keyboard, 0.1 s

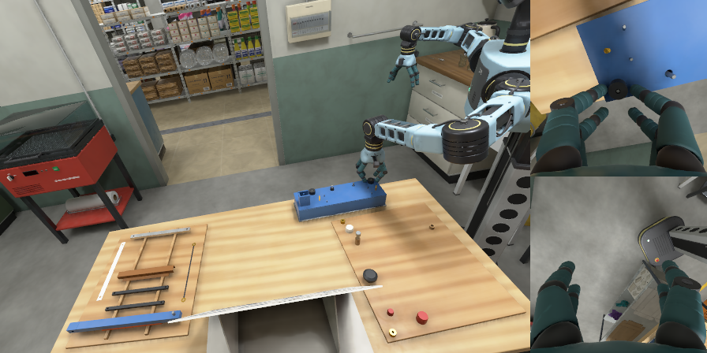R 635 531 1388, 0 100 0, 58 0 -81, 112, tips 19 -66 131, 19 66 131, -19 66 131, -19 -66 131. L 322 691 848, 0 100 0, -99 0 17, 29, tips 19 22 131, 19 -23 131, -19 -22 131, -19 22 131. Base. Camera 770, -9 60 80, 99 14 0

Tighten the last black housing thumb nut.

L> x1
